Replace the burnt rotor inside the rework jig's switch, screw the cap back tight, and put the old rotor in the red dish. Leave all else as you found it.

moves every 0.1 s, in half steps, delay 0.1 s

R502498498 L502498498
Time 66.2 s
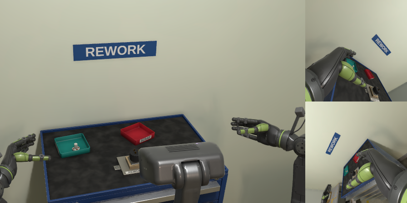C528 R582658508400503508508523597096t515488623i521606624m504606625r487607622l472604602e630723452 L417677489576510565564512424096t515512623i521394624m504394625r487393622l472396602e422745419

hold
Ri501500500r500489501l500498501
R500498498i502500500m501500500r500458494l502476507
Rm502500500r502436467l506446496
Rm502500500r503448447l507438468
Ri501500500r502475456l504461454
Rl502488462
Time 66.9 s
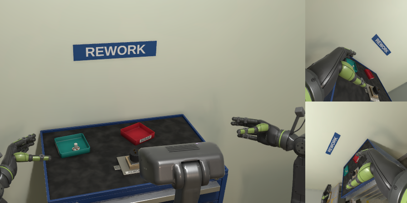C528 R582658508400503508509523597096t515488623i523606624m506606625r490540581l478542588e630723452 L417677489576510565564512424096t515512623i521394624m504394625r487393622l472396602e422745419

hold
Rr500501495l501500494
Rl500500498 Lm500502500
Li498500500m500519499r500511501l500502501
Li496500500m500544485r500542494l502524507
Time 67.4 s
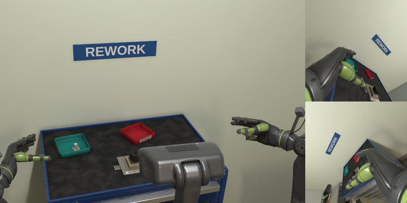C528 R582658508400503508508523597096t515488623i524605624m506606625r490540568l479539560e630723452 L417677489576510565564512424096t515512623i521394624m504394625r487393622l472396602e422745419

Li495500500m502556462r502564467l506554496
Lm502542456r503552448l507562468
Li498500500m502519468r502524454l504539454
Lr501504475l502512462
L500498498m500502493
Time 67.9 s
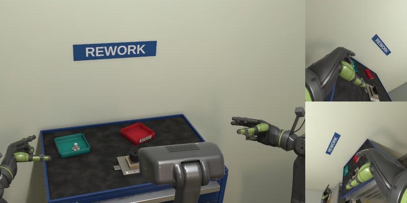C528 R582658508400503508508523597096t515488623i524605624m506606625r490540567l478539560e630723452 L417677489576510565564512424071t515512623i516396624m506456580r490460571l478462570e422745419

Lm500500495r500500498
R502492498 L500492498r500500498l500500498
R502480498e500482500 L500478498e500482500
R500464498e500466498 L502462498e502464500
R500450498e500454500 L502450498e500454500
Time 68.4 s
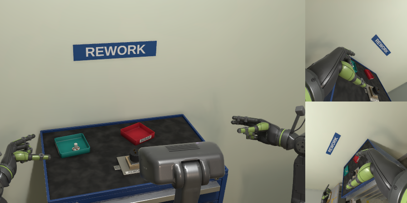C528 R582655508400503508508523597096t515488623i524605624m506606625r490540567l478539560e630719452 L416674489576510565564512424072t515512623i516395624m506456574r490460566l478461560e422741419

R502446498e500450504 L502448498e496452500
R502450498e500452502 L500450498e496454500
R502454498e502456500 L500454498e498456500
R502462498e500464498 L502462498e504462500
R502476496e497476494 L502476498e510474497
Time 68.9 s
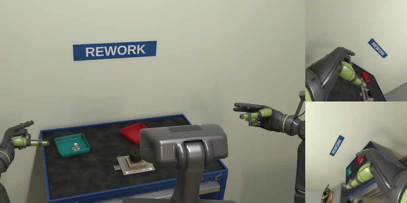C528 R582642508400503508508523597096t515488623i524605624m506606625r490540567l478539560e630706452 L416661489576510565564512424072t515512623i516395624m506456574r490460566l478461560e421729419

hold
hold
R500498498
hold
hold
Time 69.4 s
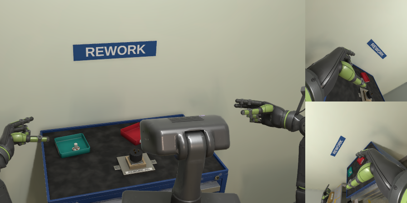C528 R582640508400503508508523597096t515488623i524605624m506606625r490540567l478539560e630705452 L417659489576510565564512424072t515512623i516395624m506456574r490460566l478461560e422727419

B502499504
B511496516
B523493533
B534490548
B541488558
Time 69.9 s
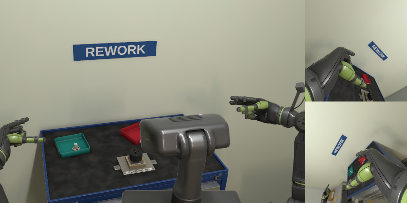C528 R577639513400503503504522598096t515488623i524605624m506606625r490540567l478539560e628705462 L413659486572509568567512427072t515512623i516395624m506456574r490460566l478461560e422727418

B544487562
B542488559
B535490549
B524493535
B511496518
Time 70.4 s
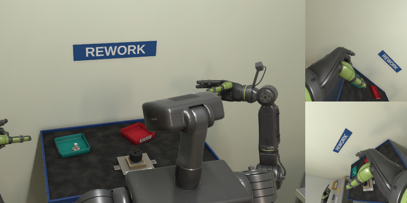C528 R553641547402502481482523596096t515488623i524605624m506606625r490540567l478539560e614705504 L399659486556510582581512443072t515512623i516395624m506456574r490460566l478461560e423727418

hold
hold
hold
L499500506
hold
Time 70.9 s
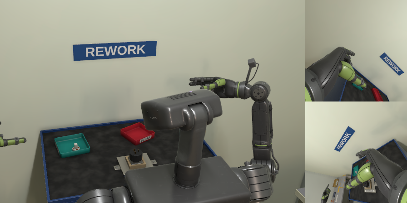C528 R550640548402503479480522595096t515488623i524605624m506606625r490540567l478539560e612705510 L397659481553509584583512446072t515512623i516395624m506456574r490460566l478461560e423727417

R500500502
hold
hold
hold
R489510493493500487500t500502501i500497501m500498500 L506504503494500503500t500498501i500502501
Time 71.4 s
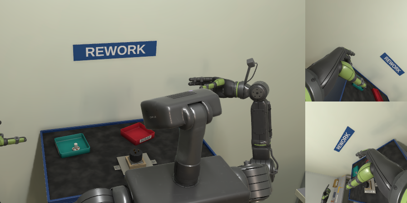C528 R549640549402503478480522595096t515488623i524605624m506606625r490540567l478539560e612705510 L397659483553510584583512446072t515512623i516395624m506456574r490460566l478461560e423727417

R473526489483502474500t500512501i500485501m500488500 L511510511484498504500t500488501i499511501
R458540482475506458500t500511501 L518516516477496507500i499511501
R447552478468510447500t500514501i500489500m500488500 L522520520471496509500t500487501i500514501
R443556474465514441500t500512500i500491500m500488500 L527526525465494510500i500513500
R441558474467520439500t500511500i500496500m500489500 L530530531461492512500t500495499i500513500
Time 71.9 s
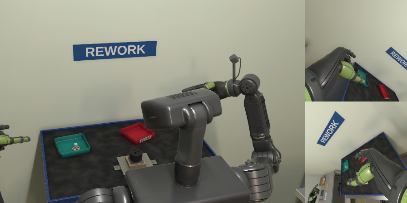C528 R540650546406527479493544589077t515500624i524590626m506594625r490540567l478539560e614695514 L400664486551526582584507446053t515499626i515407625m506456574r490460566l478461560e419724414

R439558474469524439500t500505500i500496500m500495500e464410536 L532532533459492512500t500491500i500511500
R439558472471528441500t500502500e463398530 L532530533459490512500t500490500i500512500
R439562472473532441500t500501500m500499500 L536530532459488514500t500491500i500512500
R435564473475536440500t500507500i500497500m500496500r500500499l501500499 L538532534460488516500t500492500i500511500
R433564473480540442500t501517499i500493500m500491499r500500497l501500497e420376509 L536534534460486516500t500491500i500505500e464420522
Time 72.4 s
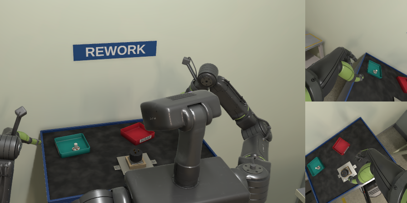C528 R522671539433573485549558566060t515510625i524585626m506585625r490540567l478539560e596666524 L409675496537564567589497454029t515487625i515428626m506456574r490460566l478461560e405705410

R439564474484544443500t500499500i500499500m500499500r500500499l501500500e405380496 L534534535459486514500t500490500i500504500e475432549
R439566472488546443500l500500501e378402487 L536532534464486516500t500490500e483442566
R437570473492548443500r500500501e352422472 L534534533466486516500t500494498i501509498m500500499l501500499e494452575
R439566474498548448500e347444458 L531528527469488515500t500499500i500501500m501500500l501500500e500462572
R445560478503544453500t500499500e349466446 L527522523475490513500t500493498i500506498m500500499l500500499e505468562
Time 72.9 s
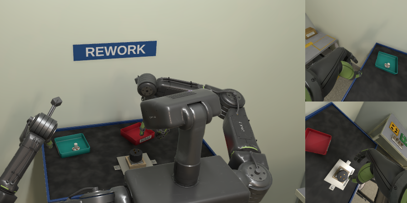C528 R506688533472596493590529531056t515511625i524583626m506583625r490540566l479539559e570644521 L416685504519587546595497468014t515475625i515434625m506456574r490460566l478461560e401692423

R460546482504534465500e378484447 L522514516483494510500t501485497i501511497m500500497r500500497l500500498e504472540
R474528487504524477500e415496457 L517508510489496507500t500499500i500497500m500500501r500499500l500501500e500470522
R489514491503512490500e451502475 L513504505i499493502l500500501e499478508
L508500501498500500500m500500502r500500502
R504498500500500500500 L504498500498500500500r500500501
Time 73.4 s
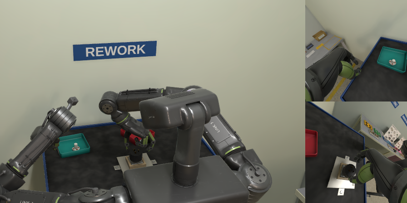C528 R497700529500600500600500504058t515510625i524583626m506583625r490540566l479539560e542639509 L419690508509594534597500475010t515471624i515435625m507457574r490460566l479461560e402684433

R504498500
hold
hold
R502498498
hold
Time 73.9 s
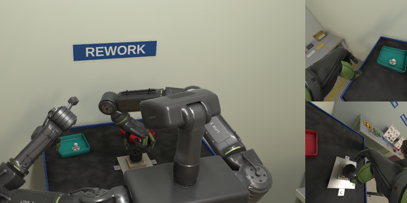C528 R497700529500600500600500504058t515510625i524583626m506583625r490540566l479539560e542639509 L419690508509594533597500475013t515473624i515434626m506456574r490460566l478461560e402684433

hold
hold
L504496498
R506496497 L506494497
hold
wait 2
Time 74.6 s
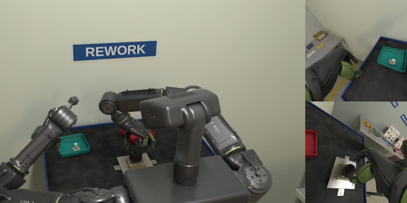C528 R497699529500600500600500504058t515510625i524583626m506583625r490540566l479539560e542639509 L420690508509594533597500475013t515473624i515434626m506456574r490460566l478461560e402684433

L504498498510486501500e495486490
L506500495518472502500e493472489
L505500493528460501500e491466487
L507500493534452500500e491452493
L508500495532458499500e496454500
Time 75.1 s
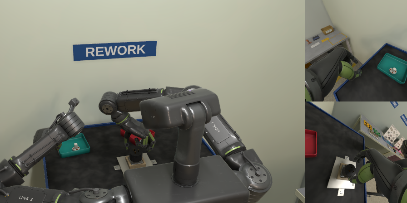C528 R497699529500600500600500504058t515510625i524583626m506583625r490540566l479539560e542639509 L420690508498587549600503498013t515473624i515434626m506456574r490460566l478461560e401679431

L504498498526470495500e498464498
L502500498514484497500
hold
L504498498
L504496498500500500500
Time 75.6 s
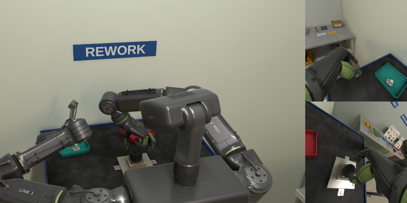C528 R497699529500600500600500504058t515510625i524583626m506583625r490540566l479539560e542639509 L420690507489579561598500518013t515473624i515434626m506456574r490460566l478461560e400671431

hold
R504500500t500505500i500495500m500495500
R502506500 L504498500
R498514500m500495500
R496520500t500504500i500495500m500495500e493526507
R498522500t500504500i500495500m500495500e495528509
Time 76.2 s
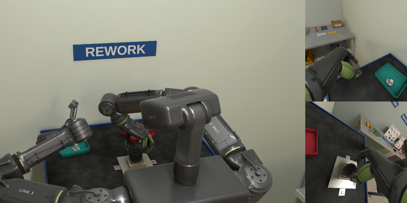C528 R496702529500600500600500504047t515515625i524578626m506577625r490540566l479539560e541642510 L420690508489579561598500518013t515473624i515434626m506456574r490460566l478461560e400672432

R498520500t500499500i500494500m500495500e494522505
R500518500i500494500m500495500e494518503
R500510500t501508499i500496499m500496499e496512500
Rt502526494i499489497m500490496r500500498l500500498
R500500498t504541487i498482495m500483493r500500497l501500497
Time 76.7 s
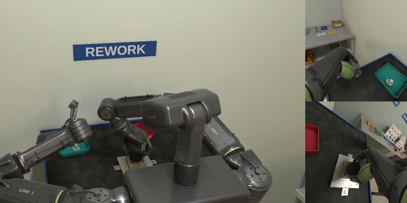C528 R496706530500600500600500504042t515516624i524573625m506573625r490540566l479539559e541645511 L420690508489579561598500518013t515473624i515434626m506456574r490460566l478461560e400672432

R502500498502498502500t504544484i498479494m500481492
R502498500502492502500t504543484i497477493m500479492r500500497l501501497
R504498500500484500500r500500497e504504504
R504498500500474500500l500500498
R502496500500462500500r500500497l500500498e515506510
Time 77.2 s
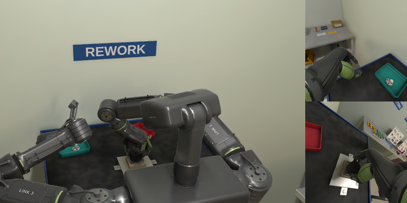C528 R496706529500600500599500512039t517518624i524573625m506572625r490540561l479540555e541645511 L420690507489579561598500518013t515473624i515434626m506456574r490460566l478461560e400672432

R502496502500434500500e530512521
R502498502498406502500t499542484i497476493r500501497l500501498
R500498502500394502500e553460510
R502498500500392500500
R502498498500394498500r500501498l500501498
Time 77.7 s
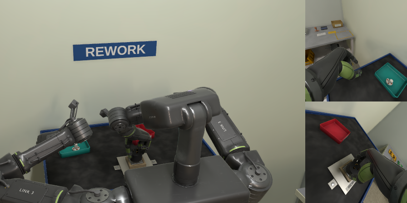C528 R495706530500600500555500583039t515518624i524573625m506572625r490541558l478541552e555640516 L420690508489579561598500518013t515473624i515434626m506456574r490460566l478461560e400671431

R502498498500394500500
R504498498498392500500
R504498498498394500500r499502499
R504500496498394500500e598522514
R504500496498396500500
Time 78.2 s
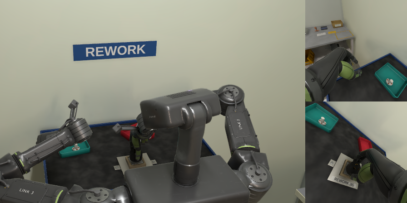C528 R495706530500600500468500595039t515518624i524573625m506573625r490542556l478542551e575641521 L420690508489579561598500518013t515473624i515434626m506456574r490460566l478461560e400671431

R504500496498402500500e575528504
R504500496498410500500
R504500496498416498500
R504500496498422498500
R504500496498424500500
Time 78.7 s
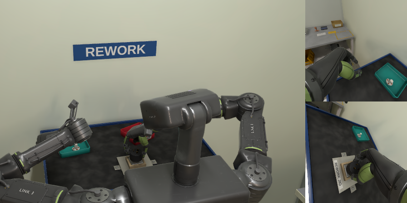C528 R495706530500600501407500536039t514519624i524573625m506573625r489543556l478542551e593648522 L420690508489579561598500518013t515473624i515434626m506456574r490460566l478461560e400672431

R504500498498422500500
R504498498496420498500
R502498498498416498500
R502498498500406498500
R504498498500396498500
